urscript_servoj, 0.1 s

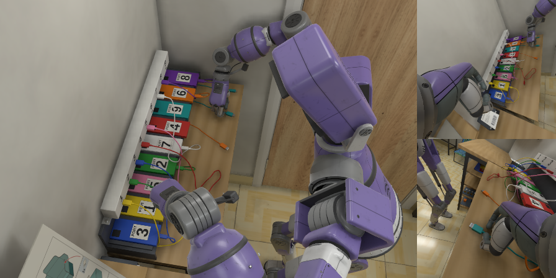R joints 91 74 -106 80 132 -60 -92, 366 -389 868, -15 -3 -99, 19 98 -6, 5, tips 18 33 107, 18 61 108, 7 44 74, -10 40 66. L joints 139 74 -86 115 113 -79 2, 391 233 1265, 0 0 -100, -71 70 0, 5, tips 17 -32 106, 18 -62 108, 6 -43 74, -10 -41 66. Torso joints 491. Base. Camera 256 595 2078, 10 -57 -82, -98 -17 0
servoj([1.5811, 1.2943, -1.8533, 1.3944, 2.2958, -1.0486, -1.6021]) # right
rq_move(243) # right
set_thumb([0.018, 0.033, 0.107]) # right
set_index([0.018, 0.061, 0.108]) # right
set_middle([0.007, 0.044, 0.074]) # right
set_ring([-0.010, 0.040, 0.066]) # right
servoj([2.4178, 1.2964, -1.4934, 2.0138, 1.9650, -1.3858, 0.0404]) # left
rq_move(242) # left
set_thumb([0.017, -0.032, 0.106]) # left
set_index([0.018, -0.062, 0.108]) # left
set_middle([0.006, -0.043, 0.074]) # left
set_ring([-0.010, -0.041, 0.066]) # left
set_torso([0.491])
set_base([0.000, 0.000, 0.0000])

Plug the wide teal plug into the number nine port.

servoj([1.5496, 1.2926, -1.8497, 1.3832, 2.3228, -1.0176, -1.6083]) # right
rq_move(242) # right
set_index([0.018, 0.062, 0.108]) # right
set_middle([0.007, 0.044, 0.075]) # right
set_thumb([0.018, -0.032, 0.107]) # left
set_index([0.017, -0.061, 0.107]) # left
